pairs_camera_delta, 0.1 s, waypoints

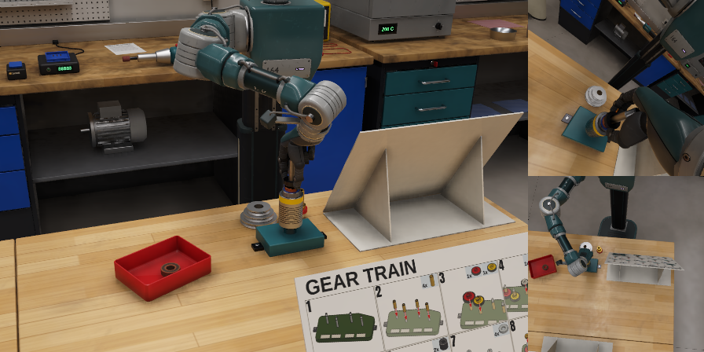R 61 6 1366, -2 92 40, -30 -39 87, 29, tips 14 25 124, 24 69 125, 6 68 124, -9 40 61, -21 39 55. Base. Camera 1583, 1 -91 -41

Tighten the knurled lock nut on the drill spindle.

position x=-2 y=+0 z=+0 rotation rx=-0.8 ry=+46.7 rz=+20.3 grip=-14 thumb thumb_x=+4 thumb_y=+16 thumb_z=-4 index index_x=-1 index_y=-9 index_z=-2 middle middle_x=+0 middle_y=-5 middle_z=-1 ring ring_x=-1 ring_y=+0 ring_z=-3 little little_x=+0 little_y=+1 little_z=-3 | base forward=+0 left=+0 turn_left=+0.0
